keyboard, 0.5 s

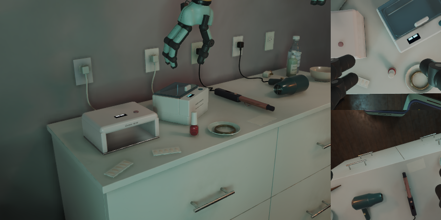R 542 38 1039, 0 100 0, -97 0 -26, 152, tips 0 -92 177, 15 90 178, -15 90 178. L 60 209 1009, -23 96 17, 82 9 57, 95, tips 0 63 177, 15 -55 178, -15 -55 178. Camera 457, -1 35 94, 100 3 0

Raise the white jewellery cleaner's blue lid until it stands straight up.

L> d16 f57 w93 i6 q10 j6 x6 thumb 0 -3 -1 index 0 2 0 middle 0 2 0
